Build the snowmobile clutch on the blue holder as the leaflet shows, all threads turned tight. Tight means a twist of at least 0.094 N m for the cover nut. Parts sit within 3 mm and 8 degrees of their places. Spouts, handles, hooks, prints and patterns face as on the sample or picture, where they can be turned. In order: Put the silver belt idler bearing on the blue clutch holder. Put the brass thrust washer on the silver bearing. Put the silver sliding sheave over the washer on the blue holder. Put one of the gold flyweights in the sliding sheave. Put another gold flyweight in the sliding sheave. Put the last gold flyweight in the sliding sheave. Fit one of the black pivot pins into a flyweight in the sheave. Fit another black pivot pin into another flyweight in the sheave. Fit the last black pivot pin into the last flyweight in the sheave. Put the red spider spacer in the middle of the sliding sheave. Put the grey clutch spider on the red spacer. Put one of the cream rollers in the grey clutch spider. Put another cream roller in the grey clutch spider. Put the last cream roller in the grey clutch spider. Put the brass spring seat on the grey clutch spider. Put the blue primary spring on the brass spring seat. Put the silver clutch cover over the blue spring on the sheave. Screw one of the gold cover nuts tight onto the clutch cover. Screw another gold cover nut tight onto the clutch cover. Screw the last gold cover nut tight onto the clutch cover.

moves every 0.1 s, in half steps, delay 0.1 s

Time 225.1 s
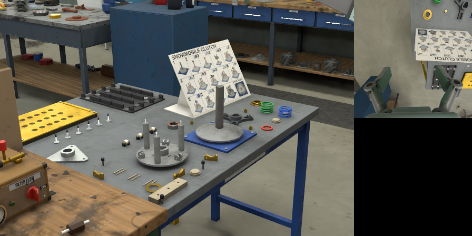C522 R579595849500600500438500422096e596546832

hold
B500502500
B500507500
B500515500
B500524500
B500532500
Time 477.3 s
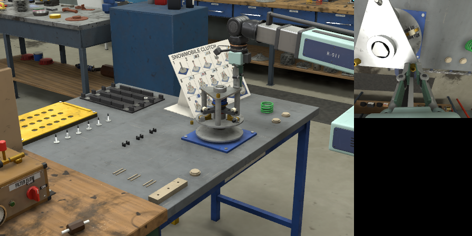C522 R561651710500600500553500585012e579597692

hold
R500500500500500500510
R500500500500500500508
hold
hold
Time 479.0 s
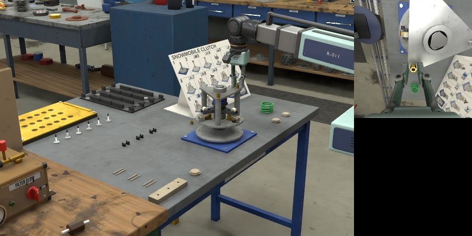C522 R561651710500600500411500545020e579597692

R500500500500338500500
R500500500500336500500
R500500500500336500500
R500500500502336499500
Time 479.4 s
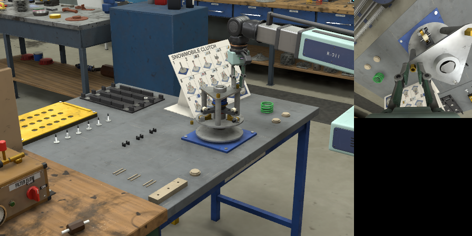C522 R561651710500600500408500461020e579597692

R500500500502338499500
R500500500502338499500
R500500500500338500500
R500500500500338500500
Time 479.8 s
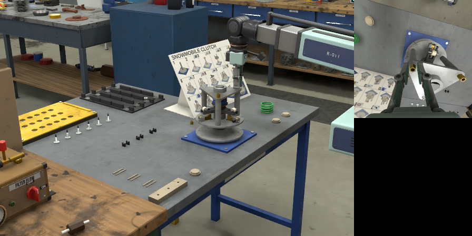C522 R561651710500600501471500404020e579597692

R500500500500338500500
R500500500500338500500
R500500500500336500500
R500500500500336500500
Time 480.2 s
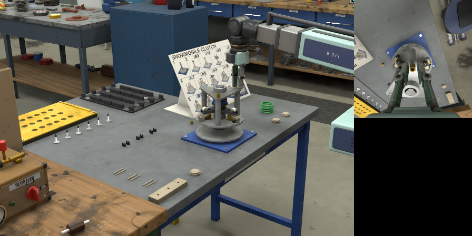C522 R561651710499600500555500416020e579597692

R500500500500344500500
R500500500500386500500
R500500500500434500500
hold
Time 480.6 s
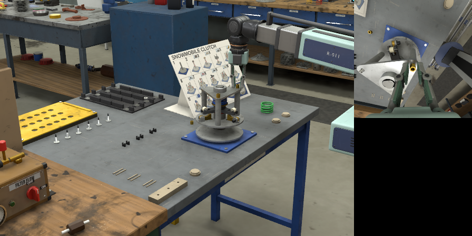C522 R561651710500600500599500484020e579597693

hold
hold
hold
R500500500500500500480
hold
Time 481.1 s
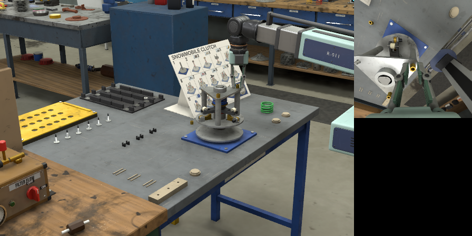C522 R561651710500600500600500495020e579597693

hold
hold
hold
hold
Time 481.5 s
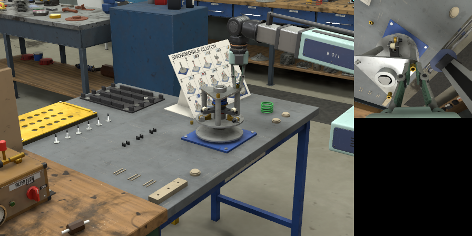C522 R561651710500600500600500495012e579597693

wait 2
R500500500500548500500
R500500500500598500500
R500500500500638500500
R500500500500654500500
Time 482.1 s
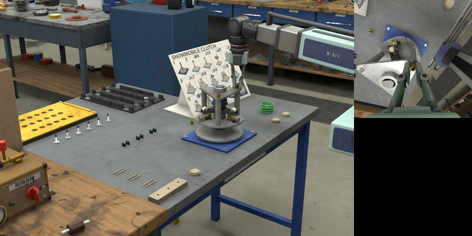C522 R561651710499600500595500468012e579597693

R500500500500660500500
R500500500500662500500
R500500500500662500500
R502500499500662500500
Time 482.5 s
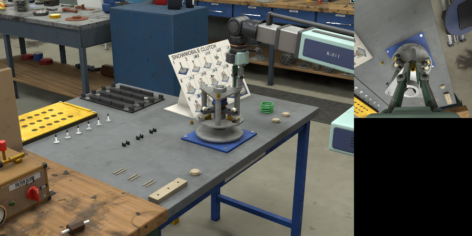C522 R561651710499600500538500408012e579597692

R502500499499662498500
R502500499499664498500
R502500499499664498500
R502500499500664500500
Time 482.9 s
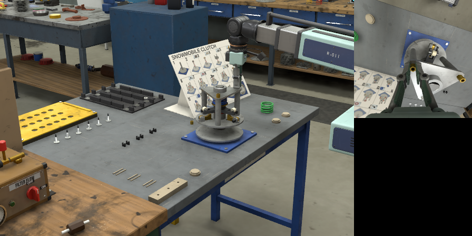C522 R561651710500600500454500411012e579597692

R502500499500662500500
R502500499500662500500
R500500497498662501500
R500500497498662501500
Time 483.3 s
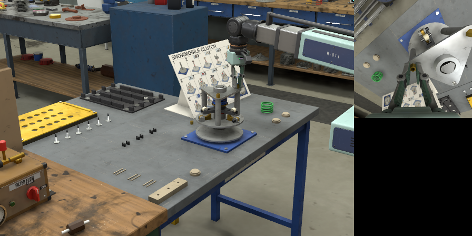C522 R561651710500600501402500478012e579597692

R500500497498662501500
R500500497498662501500
R500500497498664501500
R500500497500664500500
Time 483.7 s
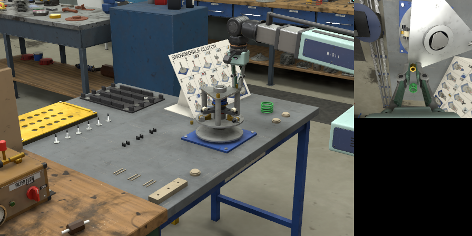C522 R561652710500600500420500560012e579597693

R499500498500664500500
R499500498500662500500
R499502498500662500500
R499502498500654500500
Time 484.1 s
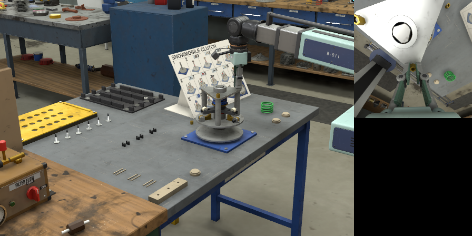C522 R561652710500600500496500600012e579597693

R499500498500614500500
R499500498500568500500
hold
hold
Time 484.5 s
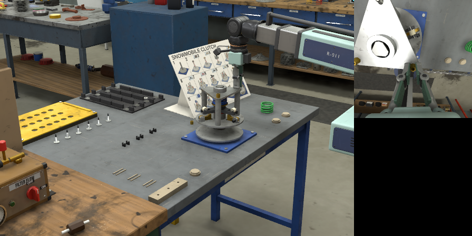C522 R561652710500600500552500585012e579597693

hold
hold
R500500500500498500510
R500500500500498500508
hold
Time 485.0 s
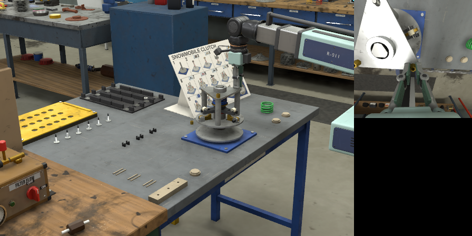C522 R561652710500600500554500584012e579597693

hold
R500500500500492500500
R500500500500452500500
R500500500500406500500
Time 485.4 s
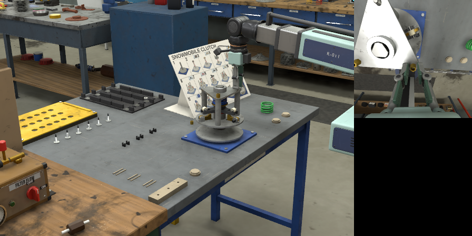C522 R561652710500600500552500585020e579597693

R500500500500368500500
R500500500500348500500
R500500500500342500500
R500500500500338500500
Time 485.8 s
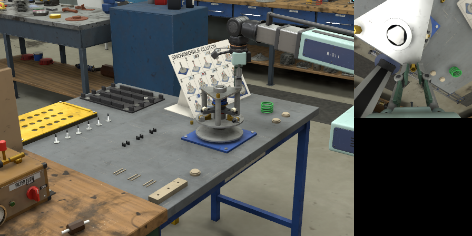C522 R561652710500600500488500599020e579597692

R500500500500338500500
R500500500500338500500
R500500500500338500500
R500500500500338500500
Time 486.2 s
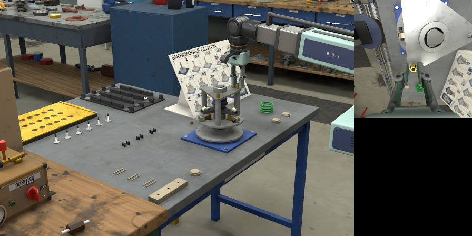C522 R561652710500600500416500555020e579597692

R500500500500336500500
R500500500500336500500
R500500500500336500500
R500500500500338500500
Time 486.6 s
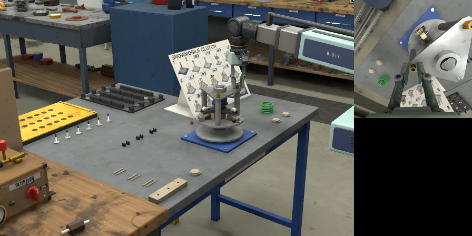C522 R561652710500600500404500471020e579597692

R500500500500338500500
R500500500500338500500
R500500500502338499500
R500500500502338499500
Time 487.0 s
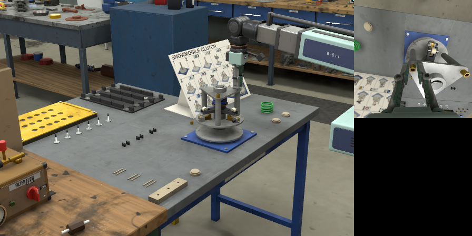C522 R561652710500600500461500408020e579597692

R500500500502338499500
R500500500500336500500
R500500500500336500500
R500500500500336500500
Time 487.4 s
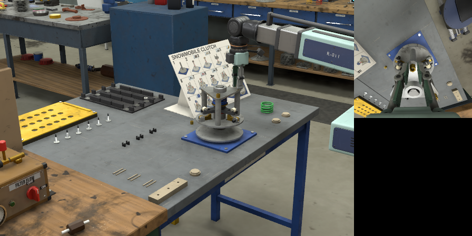C522 R561652710500600500545500411020e579597692

R500500500500338500500
R500500500500346500500
R500500500500386500500
hold
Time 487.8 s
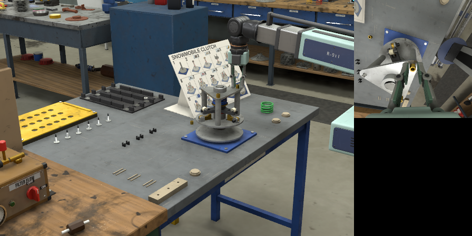C522 R561652710500600500597500475020e579597692

R500500500500472500500
hold
hold
hold
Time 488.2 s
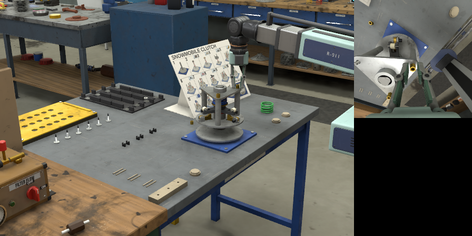C522 R561652710500600500600500495020e579597692

R500500500500500500480
hold
hold
hold
hold
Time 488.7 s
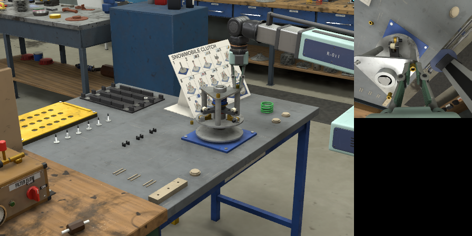C522 R561652710499600500600500495012e579597693

hold
R500500500500548500500
R500500500500598500500
R500500500500640500500
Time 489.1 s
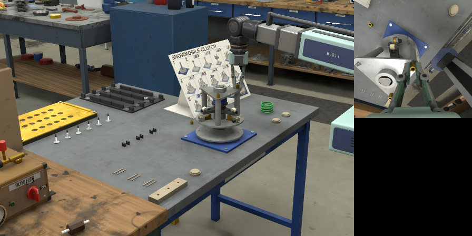C522 R561652710500600500599500485012e579597692

R500502500500656500500
R500502500500660500500
R500502500500662500500
R500502500500662500500
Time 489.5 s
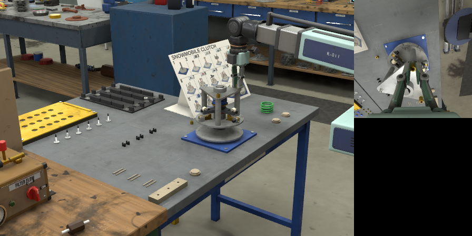C522 R561652710500600500557500418012e579597692

R502502499500662500500
R502502499500662500500
R502502499500662500500
R502502499500662500500
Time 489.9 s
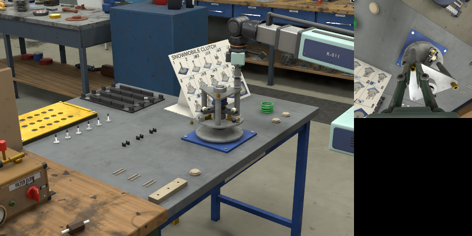C522 R561652710500600501474501403012e579597692

R502502499500662500500
R502502499498662501500
R502502499498662501500
R500502497498662501500
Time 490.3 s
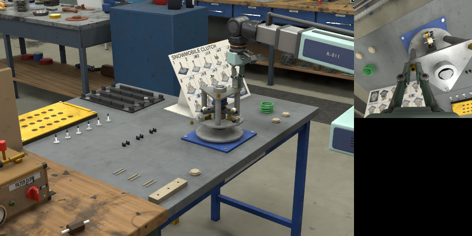C522 R561652710500600501409500458012e579597692

R500502497500662500500
R500502497500662500500
R500502497498664501500
R500502497498664501500
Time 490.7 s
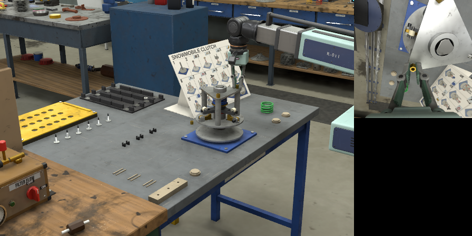C522 R561652710500600500409500542012e579597692

R499502498498662501500
R499502498498662501500
R499502498500662500500
R499502498500662500500
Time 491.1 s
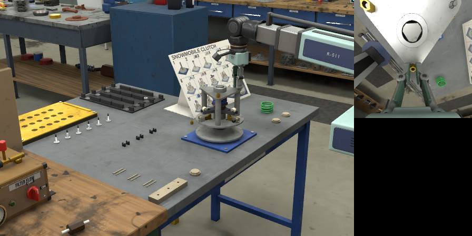C522 R561652710500600500474500597012e579597693

R499502498500654500500
R499502498500614500500
R499502498500568500500
hold
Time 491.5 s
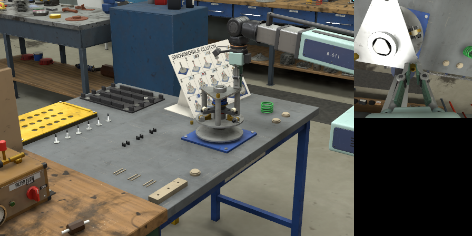C522 R561652710500600500548500588012e579597693

hold
hold
hold
R500500500500498500510
R500500500500498500508
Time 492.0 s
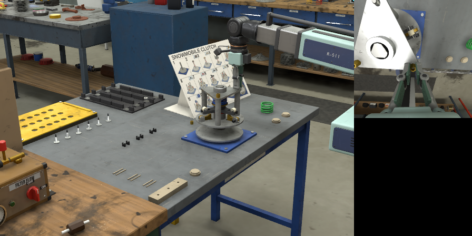C522 R561652710500600500554500584012e579597692

hold
hold
R498500501500492500500
R498500501500452500500
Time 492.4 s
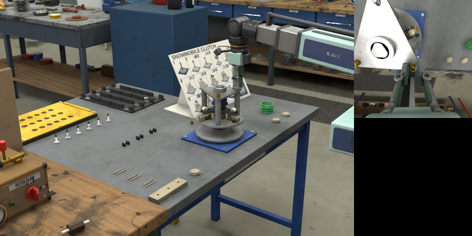C522 R561652710500600500554500584020e579597692

R500500500500406500500
R500500500500368500500
R500500500500348500500
R500500500500340500500
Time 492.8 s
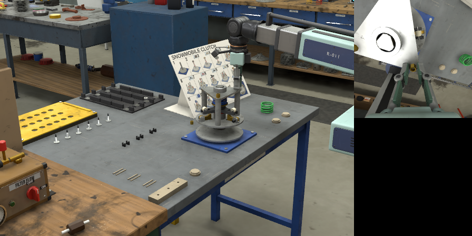C522 R561652710500600500519500598020e579597693

R500500500500338500500
R500500500500338500500
R500500500500338500500
R500500500500338500500
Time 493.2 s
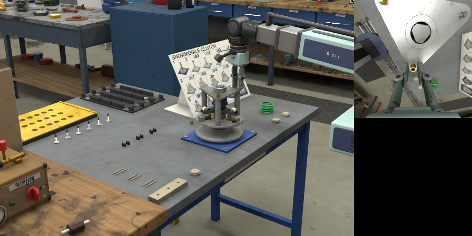C522 R561652710500600500438500579020e579597692

R500500500500338500500
R500500500500338500500
R500500500500338500500
R500500500500336500500
